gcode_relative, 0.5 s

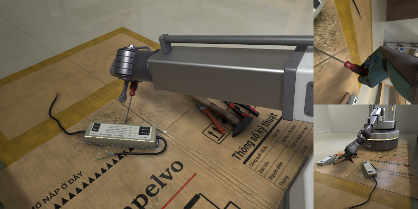R 860 -2 141, 7 -68 -73, 98 17 -6, 19, tips 13 19 123, 23 53 121, 6 53 120, -8 28 64, -17 31 56. Camera 325 434 655, 51 -53 -68, -72 -69 0

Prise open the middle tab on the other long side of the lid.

G91 G1 X10.2 Y-38.9 Z-42.0 A18.5 B7.1 C-0.9 S4.4
